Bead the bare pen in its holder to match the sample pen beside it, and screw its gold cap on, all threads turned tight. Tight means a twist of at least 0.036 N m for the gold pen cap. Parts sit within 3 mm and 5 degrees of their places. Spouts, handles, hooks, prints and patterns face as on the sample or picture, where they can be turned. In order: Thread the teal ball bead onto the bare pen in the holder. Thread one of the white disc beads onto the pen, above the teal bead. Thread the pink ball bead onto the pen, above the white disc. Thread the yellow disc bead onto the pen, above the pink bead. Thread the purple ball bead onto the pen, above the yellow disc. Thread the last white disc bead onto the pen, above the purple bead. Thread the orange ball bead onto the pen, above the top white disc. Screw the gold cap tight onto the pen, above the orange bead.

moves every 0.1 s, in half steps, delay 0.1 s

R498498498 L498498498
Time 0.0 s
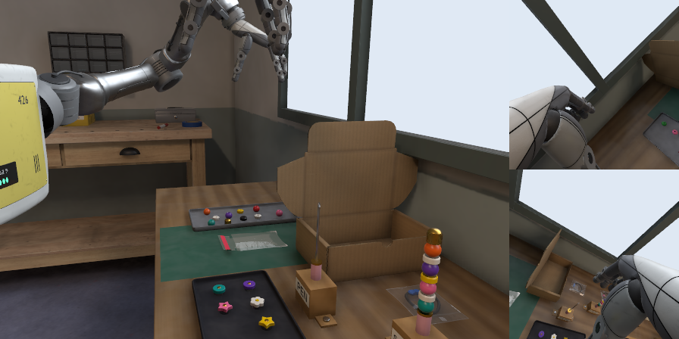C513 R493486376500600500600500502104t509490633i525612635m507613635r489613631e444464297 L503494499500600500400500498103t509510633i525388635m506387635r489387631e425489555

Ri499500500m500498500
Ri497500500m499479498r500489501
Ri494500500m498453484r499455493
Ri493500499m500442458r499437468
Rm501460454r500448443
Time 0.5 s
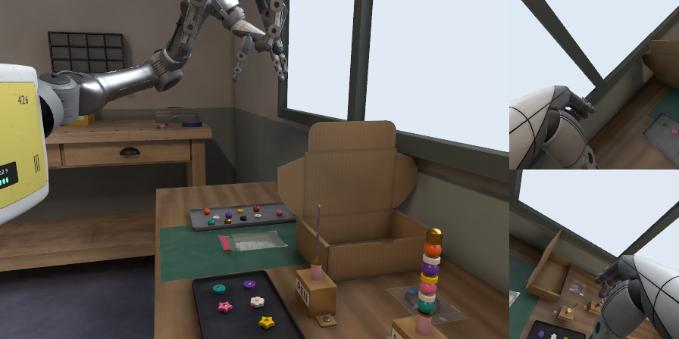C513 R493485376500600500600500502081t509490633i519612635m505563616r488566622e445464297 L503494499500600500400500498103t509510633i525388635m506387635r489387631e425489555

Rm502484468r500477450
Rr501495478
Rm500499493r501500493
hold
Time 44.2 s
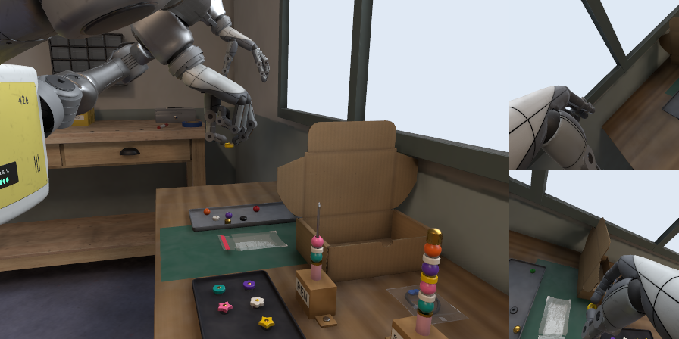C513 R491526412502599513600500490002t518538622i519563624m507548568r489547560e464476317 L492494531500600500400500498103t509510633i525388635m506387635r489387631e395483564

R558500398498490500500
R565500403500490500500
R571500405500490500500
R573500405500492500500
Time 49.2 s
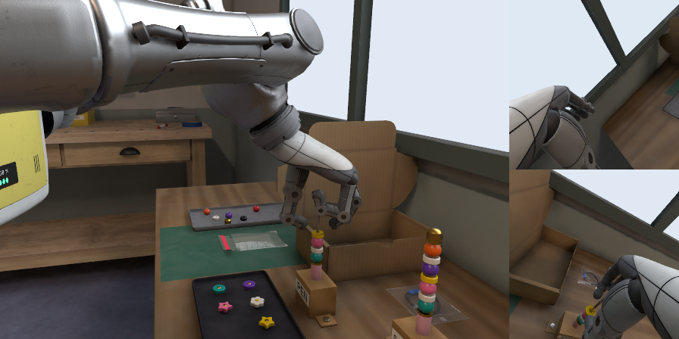C513 R523545369500599512600500502017t516527622i517575624m507547578r489544570e449494289 L492494531500600500400500498103t509510633i525388635m506387635r489387631e395483564

R496432500
R494436506m500500501
R485450517
R467470540
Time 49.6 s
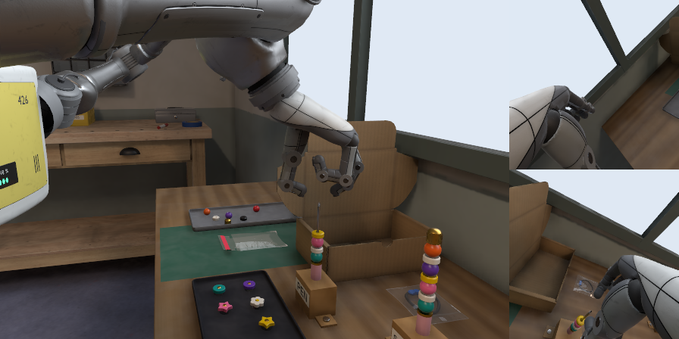C513 R522533370500599512600500501018t516527622i517575624m507547580r489544571e449489290 L492494531500600500400500498103t509510633i525388635m506387635r489387631e394483564

R449488560500502500500e520480528
R436502576500510500500
R430512583500520500500
R429518589500528500500
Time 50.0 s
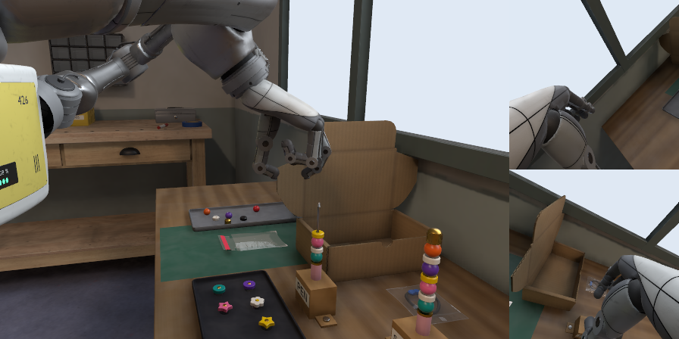C513 R510533385501599512600500494018t516527622i517575624m507547580r489544571e455485297 L492494531500600500400500498103t509510633i525388635m506387635r489387631e395483564

R433522589500532500500
R437522590500534502500
R441522588500536502500
R447520588500538500500
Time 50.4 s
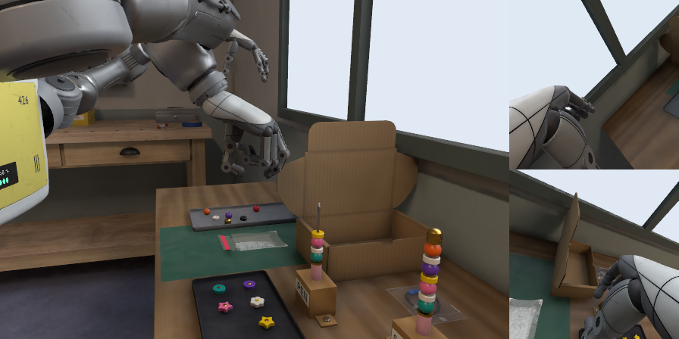C513 R498538403504599512596500471018t516527622i517575624m507547580r489544571e467483318 L492494531500600500400500498103t509510633i525388635m506387635r489387631e395483564

R451520587500536500500e538472635
R457520589500536500500e519444644
R463522592500536500500e505438651
R469524598500538500500e497454654
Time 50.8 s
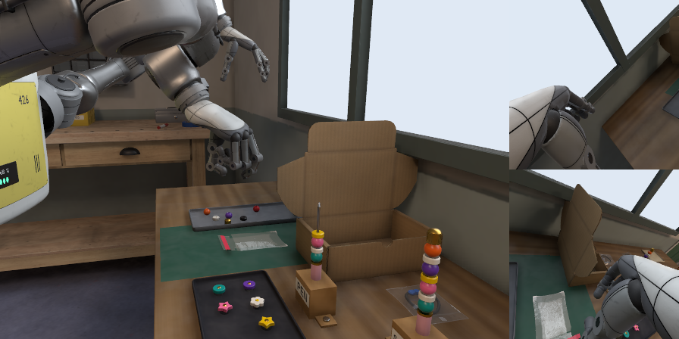C513 R489542422507599510585499447018t516527622i517575624m507547580r489544571e472474347 L492494531500600500400500498103t509510633i525388635m506387635r489387631e395483564

R476524603500536502500e491474654
R482532603502532500500e483488647
R487542599502528500500e482512633
R490558587502518500500
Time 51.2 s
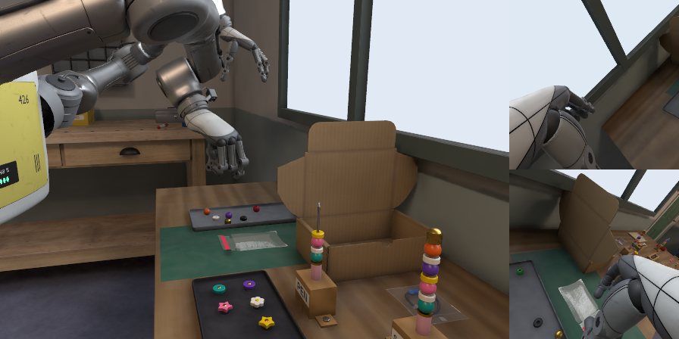C513 R486550444509599508569500428018t516527622i517575624m507547580r489544571e469471378 L492494531500600500400500498103t509510633i525388635m506387635r489387631e395483564

R491572572502510500500
R492580548
R496578526
R497560508
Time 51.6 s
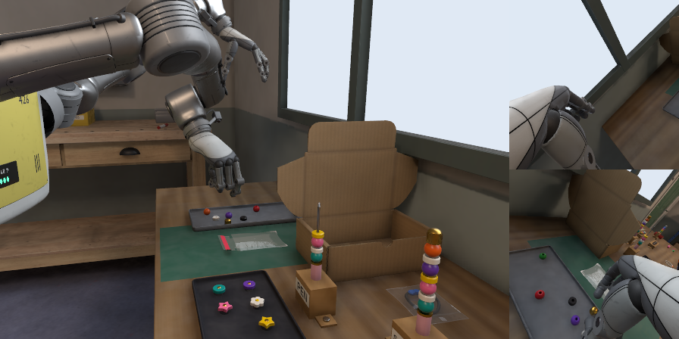C513 R485565455509599508566500425018t516527622i517575624m507547580r489544571e468483392 L492494531500600500400500498103t509510633i525388635m506387635r489387631e395483564

R496538500
R498516498
R498506498
hold
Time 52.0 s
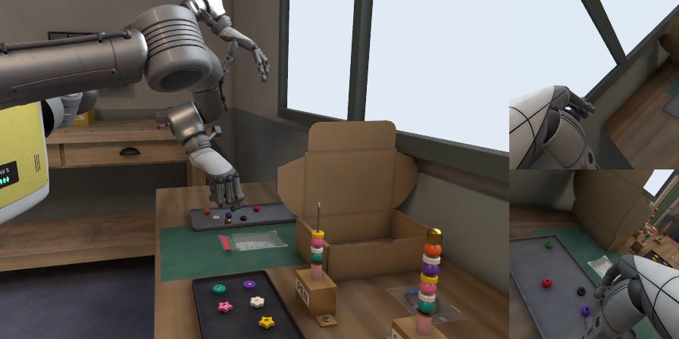C513 R484571455509599508566500425018t516527622i517575624m507547580r489544571e468486393 L492494531500600500400500498103t509510633i525388635m506387635r489387631e395483564

R498498498
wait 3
R498498496
hold
hold
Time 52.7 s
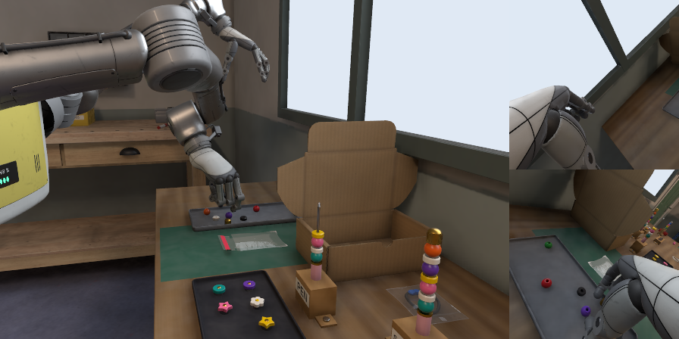C513 R485571455509599509566500425018t516527622i517575624m507547580r489544571e469486393 L492494531500600500400500498103t509510633i525388635m506387635r489387631e395483564

hold
R502512500t501504500i501496500
R504524502t501505500i501494500
R504528500t501505500i501494500
R502522498t501505500i501494500
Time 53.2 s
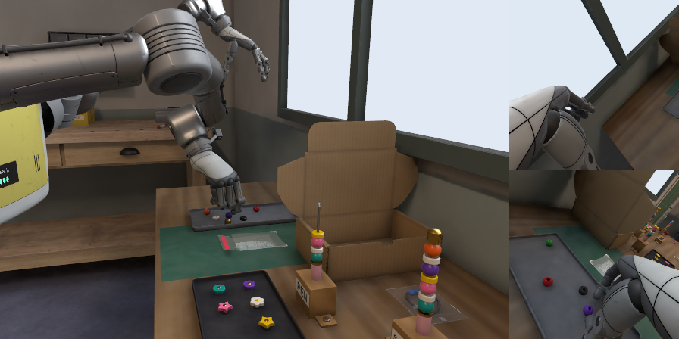C513 R485574456509599508566500425012t516530622i518571624m507547580r489544571e469489394 L492494531500600500400500498103t509510633i525388635m506387635r489387631e395483564

R500512498t501505500i501494500
Rt501505500i500494500
Rt501505500i500494500
Rt500502499i500497498
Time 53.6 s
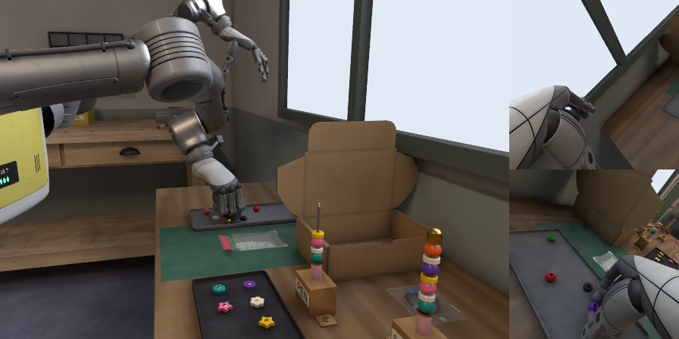C513 R486577456509599508566500425004t517535623i519565625m507547580r489544571e469490394 L492494531500600500400500498103t509510633i525388635m506387635r489387631e395483564

Rt500505498i501495497m500500498r500500498
Rt501508497i502492495m500500496r500500497
Rt500508497r500500497
Rt500508498m500500497r500500497
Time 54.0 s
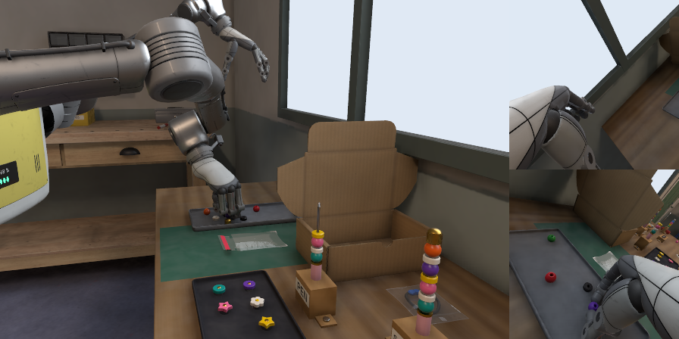C513 R486577456509599508566500425003t517536622i519563623m507547577r489544569e469490394 L492494531500600500400500498103t509510633i525388635m506387635r489387631e395483564

Rt501508498m500500497r500500497
R498494498t501508498m500500497r500500497
R498482498t501508497m500500497r500501497
R498466498t501508497m500500497r500501497
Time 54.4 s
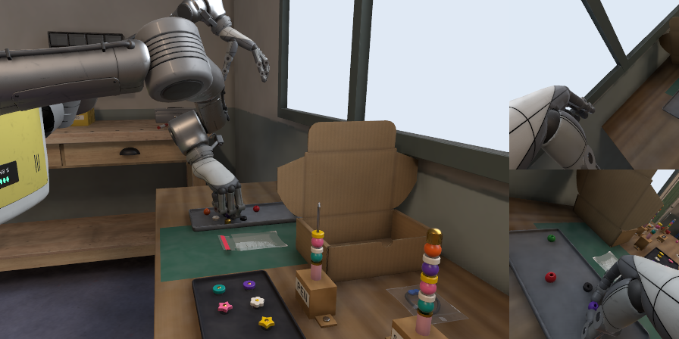C513 R486576456509599509566500425003t517536622i519563623m507547573r489544565e469489394 L492494531500600500400500498103t509510633i525388635m506387635r489387631e395483564

R498440494
R501418486498500500500t500507498m500500497r500501497
R500404468498496500500
R504402448500490500500
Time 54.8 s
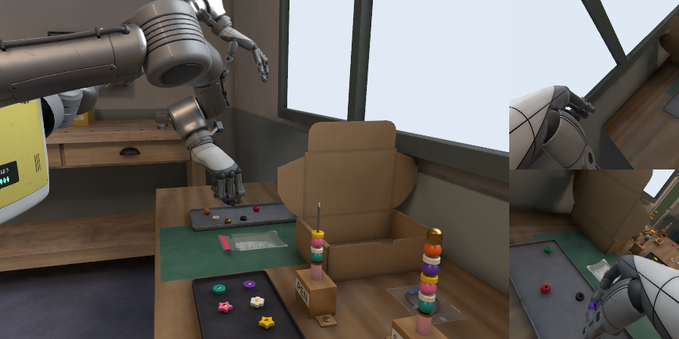C513 R486563454509599508566500425003t517536622i519563623m507547570r489545561e468479389 L492494531500600500400500498103t509510633i525388635m506387635r489387631e395483564

R505412426500482500500t500508498m500501498r500501499
R507428408500476500500
R508446396500470500500
R512460389500466500500
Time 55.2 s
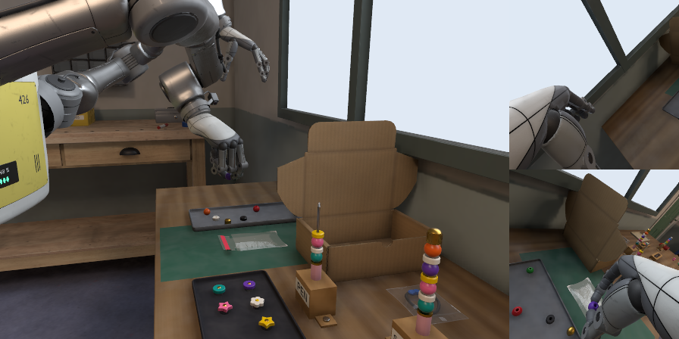C513 R487546439509599510576500435003t517536622i519563623m507548568r489546560e469466366 L492494531500600500400500498103t509510633i525388635m506387635r489387631e395483564

R518466387498464500500
R524470391498464502500
R532470396498464502500
R540472399500462500500
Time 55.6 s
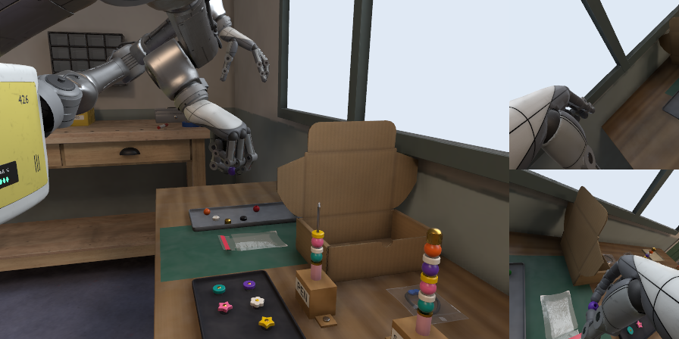C513 R492540416505599511590500457003t517536622i519563623m507548568r489546560e465462336 L492494531500600500400500498103t509510633i525388635m506387635r489387631e394483564

R548472399500464500500
R554472400500464500500
R559472404500466500500
R565472407500468500500
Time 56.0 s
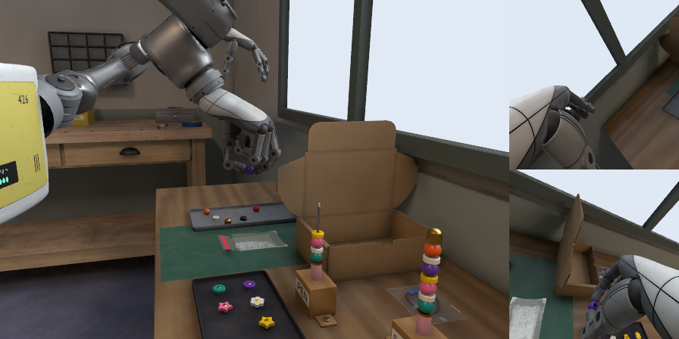C513 R502534396502599512598500482003t517536622i519563623m507548568r489546560e455466308 L492494531500600500400500498103t509510633i525388635m506387635r489387631e394483564

R567474407500472500500
R567476409500478500500
R562482416500486498500e469518456
R553488428
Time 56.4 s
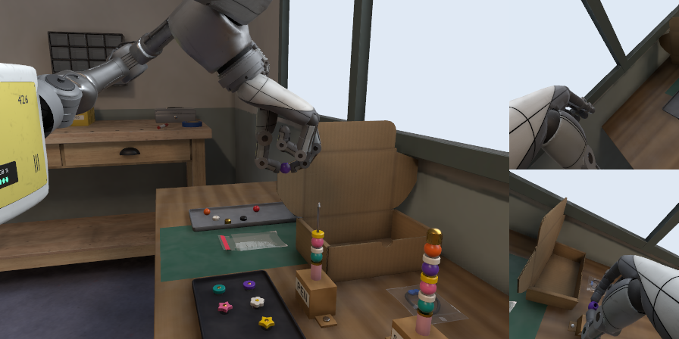C513 R516529377499599512600501500003t517536622i519563623m507548568r489546560e446471294 L492494531500600500400500498103t509510633i525388635m506387635r489387631e394483564

R536498449
R520508467
hold
R500502494
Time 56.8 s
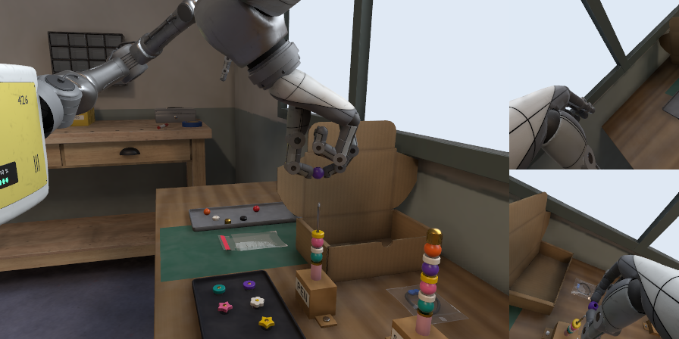C513 R523530368500599512600500502003t517536622i519563623m507548568r489546560e445473292 L492494531500600500400500498103t509510633i525388635m506387635r489387631e394483564

hold
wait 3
R498500500
R498500502t501508497i501493498
hold
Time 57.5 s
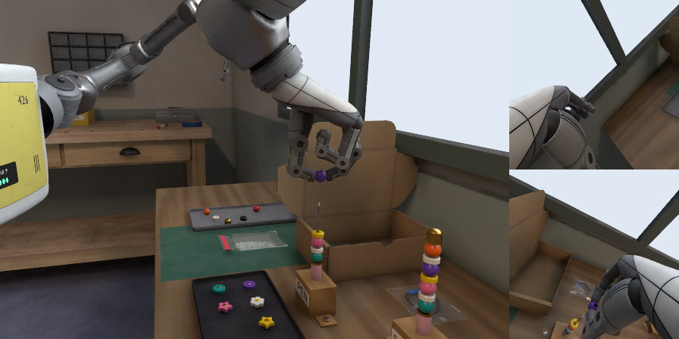C513 R523530368500599512600500502003t517537622i519564624m507548568r489546560e445473292 L492494531500600500400500498103t509510633i525388635m506387635r489387631e395483564

hold
hold
R496508498
R496520500
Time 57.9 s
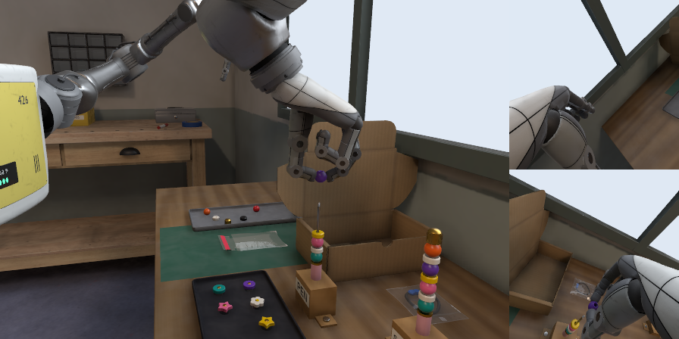C513 R523530368500599512600500502003t517537622i519564624m507548568r489546560e445473292 L492494531500600500400500498103t509510633i525388635m506387635r489387631e395483564

R498528500
R498528500
R498524500
R496518500
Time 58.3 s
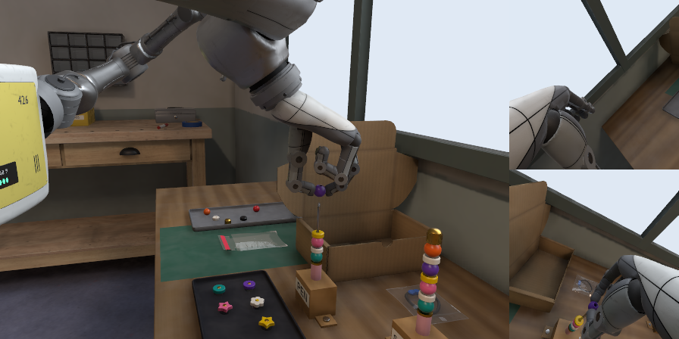C513 R523536368500599512600500502003t517537622i519564624m507548568r489546560e446475292 L493494531500600500400500498103t509510633i525388635m506387635r489387631e395483564

R498514500
R498514498
R498514498
R498514498
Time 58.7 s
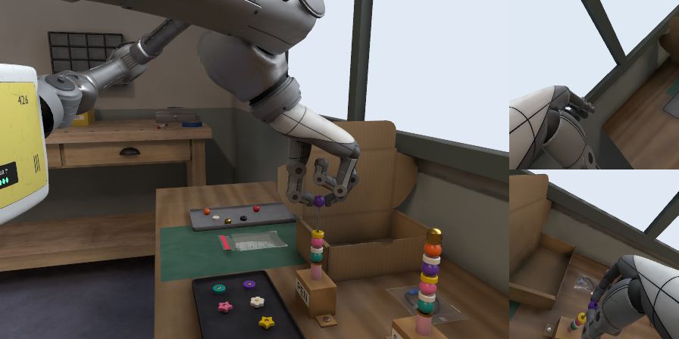C513 R523540368500599512600500501003t517537622i519564624m507548568r489546560e446476291 L492494531500600500400500498103t509510633i525388635m506387635r489387631e394483564

R498518500
R496524500
R496528498
R498526498
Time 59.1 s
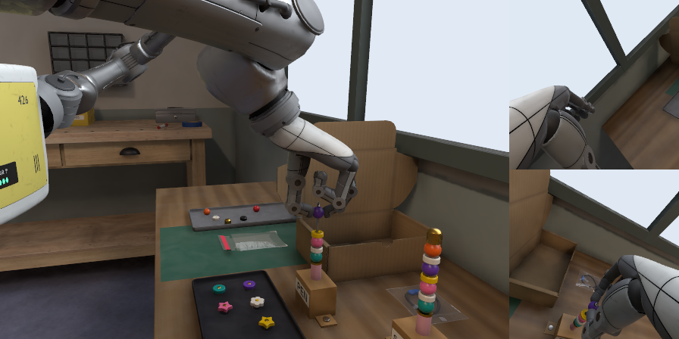C513 R523545368500599512600500502003t517537622i519564624m507548568r489546560e447478291 L492494531500600500400500498103t509510633i525388635m506387635r489387631e394483564

R498514498
hold
hold
R498502498t500505498i500494497
R498504498t500502499i500498499
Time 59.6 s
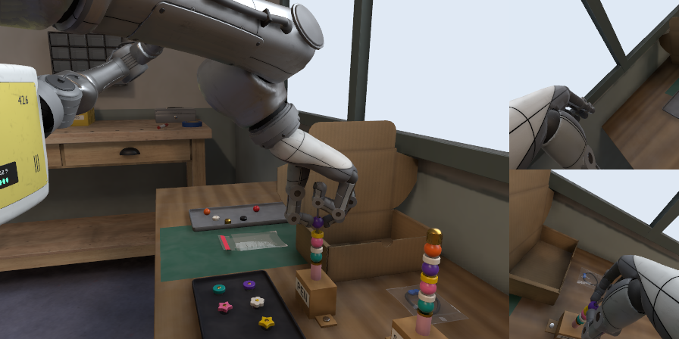C513 R523546368500599512600500502003t517537622i519564624m507548568r489546560e448479291 L492494531500600500400500498103t509510633i525388635m506387635r489387631e394483564

R498506500t500499500i501500500
Ri501501500
Rt500499500i500501500
R498496498i500501500
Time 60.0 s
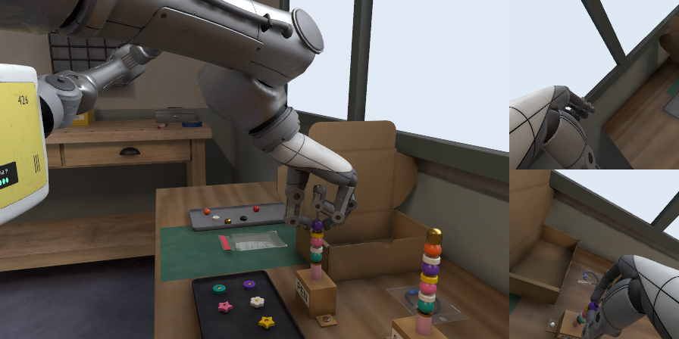C513 R523548368500599512600500502005t517535622i520565625m507548568r489546560e448480292 L492494531500600500400500498103t509510633i525388635m506387635r489387631e394483564

R498494498t499497500i499503500
R498490498t499494500i499507499m500499504r500499503
R498478498t499493500i499508499m500498507r500499506
R498464498i499505499m500499509r500499506
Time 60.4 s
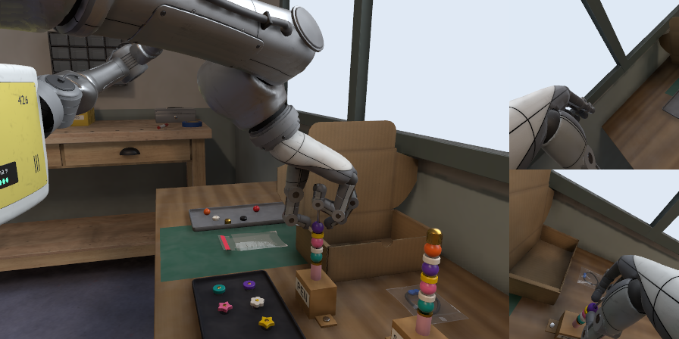C513 R523546368500599512600500502012t516531622i519571624m507547570r489546562e447479291 L492494531500600500400500498103t509510633i525388635m506387635r489387631e394483564

R498446500t500498500i499502500m500500507r500499506
R496432502m500501505r500499505e492472503
R485438513r500499504e493470508
R472458526
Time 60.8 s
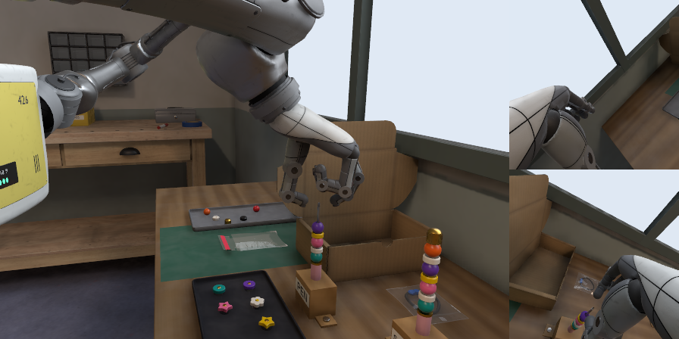C513 R523535369500599512600500501017t516528622i518574624m507547579r489544570e445474292 L492494531500600500400500498103t509510633i525388635m506387635r489387631e394483564

R452482551m500500501
R437496570
R426510583
R422516584
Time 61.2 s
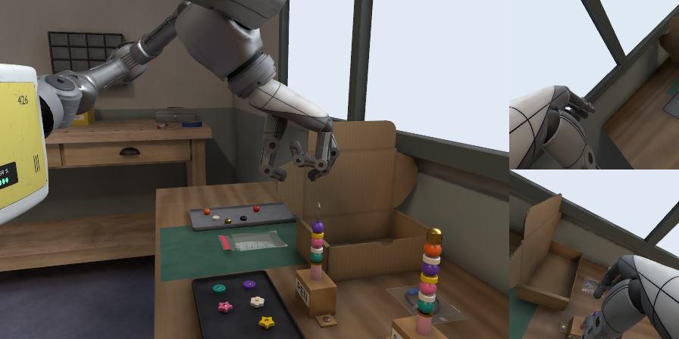C513 R513532380500599512600499501017t516528622i518574624m507547580r489544571e448470297 L492494531500600500400500498103t509510633i525388635m506387635r489387631e395483564

R423520587e538482557
R427522589e543484567
R429524593e548488580
R433524595e550492590
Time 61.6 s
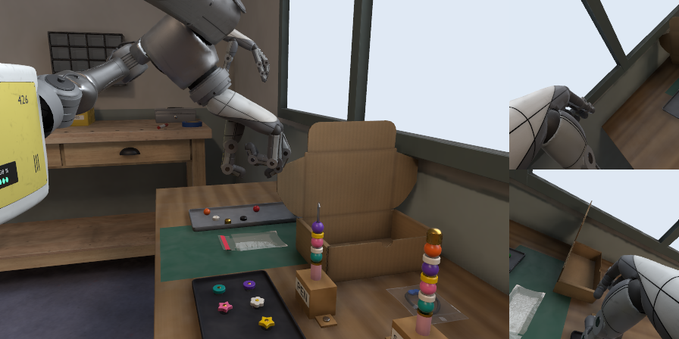C513 R497537399500599512600499501017t516528622i518574624m507547580r489544571e457466311 L492494531500600500400500498103t509510633i525388635m506387635r489387631e395483564

R439524598e549494600
R444524600502498500500e544498608
R454526603e542504615
R462526604
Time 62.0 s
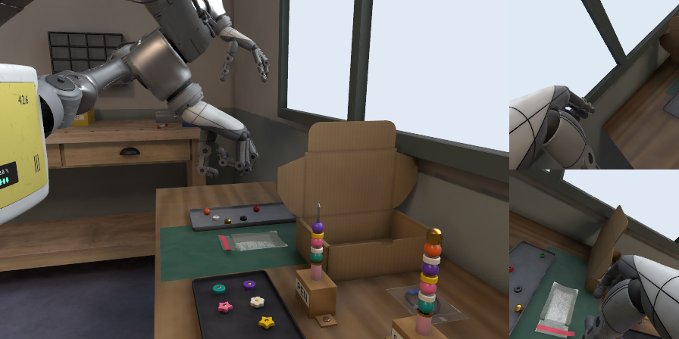C513 R485542419500599512600499502017t516528622i518574624m507547580r489544571e466465333 L492494531500600500400500498103t509510633i525388635m506387635r489387631e395483564

R468532606
R474540604
R481556595
R484572579
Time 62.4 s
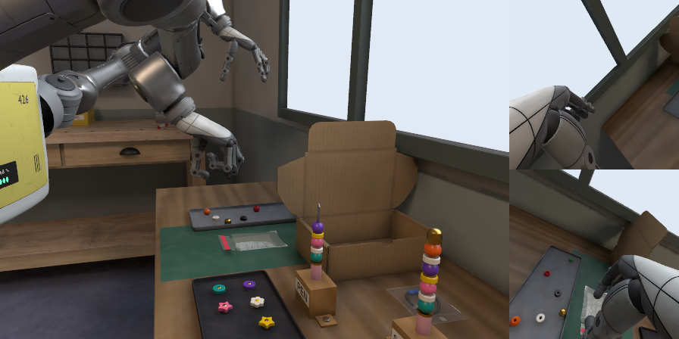C513 R480550442500599512600500502017t516528622i518574624m507547580r489544571e471471358 L492494531500600500400500498103t509510633i525388635m506387635r489387631e395483564

R488582555
R492582531
R495564512
R498542500
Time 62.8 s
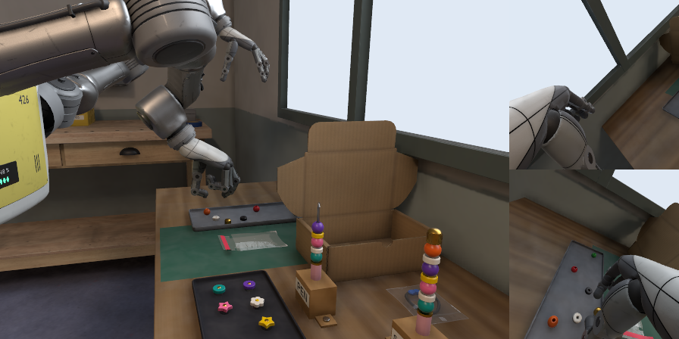C513 R478566452500599512600500502017t516528622i518574624m507547580r489544571e474481370 L492494531500600500400500498103t509510633i525388635m506387635r489387631e395483564

R498520496500500500500
hold
R500498498
hold
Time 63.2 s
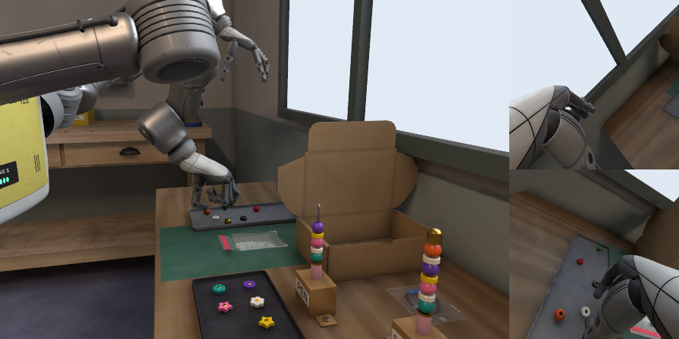C513 R478570452500599512600500502017t516528622i518574624m507547580r489544571e474483370 L492494531500600500400500498103t509510633i525388635m506387635r489387631e395483564

hold
hold
R498498496
hold
hold
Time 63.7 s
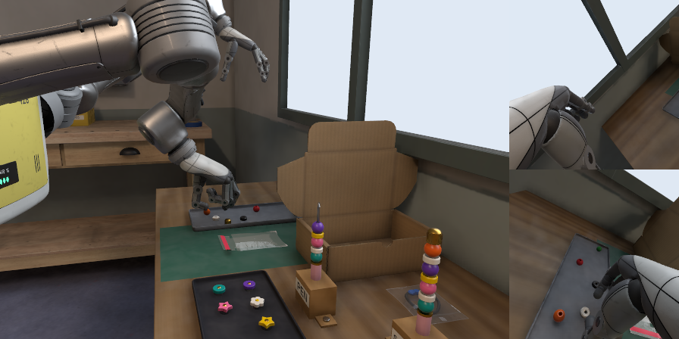C513 R478570452500599512600500502017t516528622i518574624m507547580r489544571e474483370 L492494531500600500400500498103t509510633i525388635m506387635r489387631e395483564

hold
R500512502t500503501i500496500
R500524506t501504501i501495500
R498528506t501505500i501495500
R498520502t501505500i501495500
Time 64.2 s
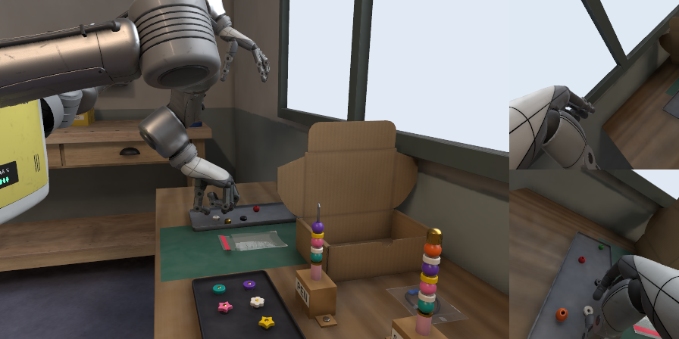C513 R478574453500599512600500502011t517532623i518570624m507547580r489544571e474486372 L492494531500600500400500498103t509510633i525388635m506387635r489387631e395483564

R498510500t501505500i500495500
Rt501505500i500495500
Rt501505500i500495500
Rt501505500i501495500
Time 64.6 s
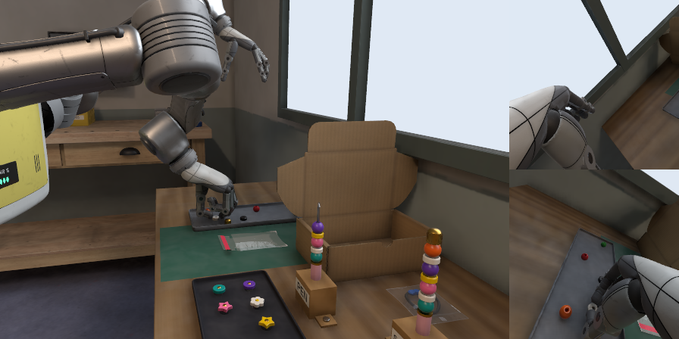C513 R478576453500599512600500502002t517537622i519564624m507547580r489544571e475487372 L492494531500600500400500498103t509510633i525388635m506387635r489387631e395483564

Rt500501500i500499500
Rt500504499i500496498m500500499
Rt501506497i501494496m500500497r500500497
Ri501493496m500500496
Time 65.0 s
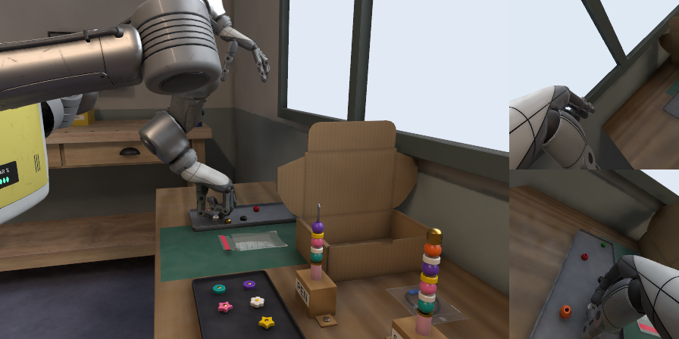C513 R478576453500599512600500502001t517538623i519563624m507547579r489544570e475487372 L492494531500600500400500498103t509510633i525388635m506387635r489387631e395483564

Rt501509497i502491496r500500497
R498496498t501510497m500500497r500500497
R498484498t501510497m500500497r500500497
R498466498
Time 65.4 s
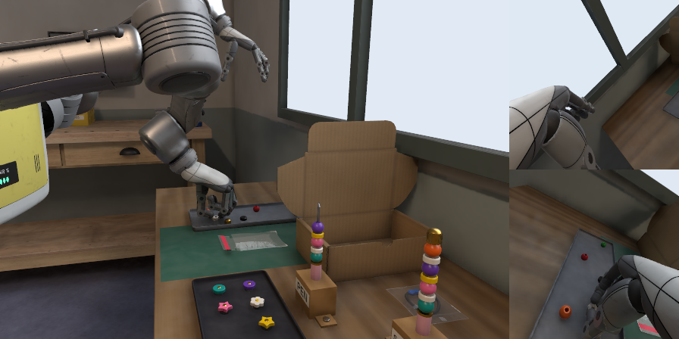C513 R478575453500599512600500502001t518538623i519563624m507547574r489544566e474486372 L492494531500600500400500498103t509510633i525388635m506387635r489387631e395483564

R498440494t501509497m500500497r500501497
R501418486
R504404468m500500497r500501497
R508402448
